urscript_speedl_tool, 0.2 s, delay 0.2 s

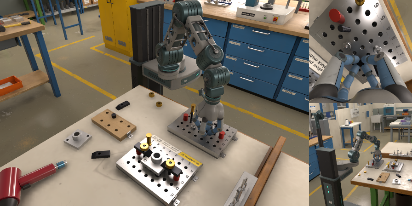R 220 651 677, 0 100 0, 85 0 -53, 15, tips 0 -17 155, 17 0 155, 0 17 155, -17 0 155. Base. Camera 703, 0 60 80, 100 0 0

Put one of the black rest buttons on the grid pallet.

speedl(in_tool([0.000, 0.000, 0.008, 0.00, 0.00, 0.00]), a=5)
rq_move(254)
set_thumb([0.000, 0.000, 0.000])
set_index([0.000, 0.000, 0.000])
set_middle([0.000, 0.000, 0.000])
set_ring([0.000, 0.000, 0.000])
set_base([0.000, 0.000, 0.00])
